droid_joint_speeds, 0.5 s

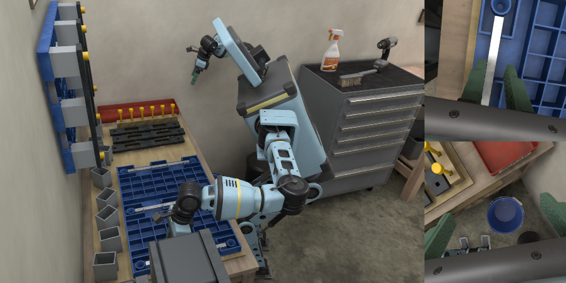R joints 144 76 -86 124 -86 92 44, 457 -350 230, 37 3 -93, 9 -100 0, 110. L joints 118 102 -85 96 -94 74 15, 402 666 94, 30 11 -95, 35 -94 0, 24. Torso joints 345. Base. Camera 251 1359 974, 4 -83 -56, -100 -8 5

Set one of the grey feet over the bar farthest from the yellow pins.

[0.00, 0.00, 0.00, 0.00, 0.00, 0.00, 0.00, 0.00, -0.06, -0.43, 0.11, -0.67, 0.05, -0.54, -0.41, 0.78, 0.000, 0.000, 0.000, 0.000]
